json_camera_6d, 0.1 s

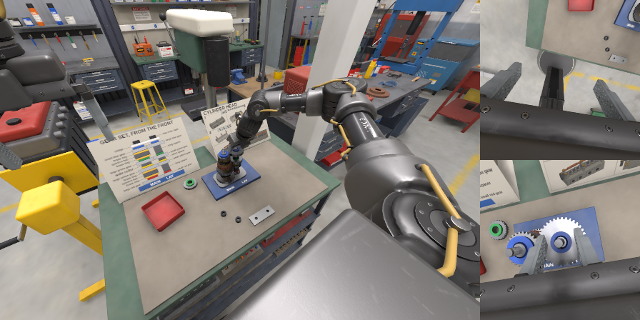R -21 -62 813, -28 35 89, 83 -38 41, 41. L -277 -24 273, 0 73 68, 82 -39 42, 110. Base. Head -35 43. Camera 723, 0 -73 -68
{"right": {"position": [-0.021, -0.062, 0.813], "rotation": [-0.480, -0.858, 0.184, 0.832, -0.377, 0.408], "gripper": 0.041}, "left": {"position": [-0.277, -0.024, 0.273], "rotation": [-0.573, -0.558, 0.600, 0.819, -0.390, 0.420], "gripper": 0.110}, "base": [0.000, 0.000, 0.000], "head": [-0.610, 0.749]}

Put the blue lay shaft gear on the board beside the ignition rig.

{"right": {"position": [-0.021, -0.062, 0.813], "rotation": [-0.480, -0.858, 0.183, 0.831, -0.378, 0.408], "gripper": 0.001}, "left": {"position": [-0.277, -0.024, 0.273], "rotation": [-0.573, -0.559, 0.599, 0.819, -0.390, 0.420], "gripper": 0.110}, "base": [0.000, 0.000, 0.000], "head": [-0.610, 0.749]}
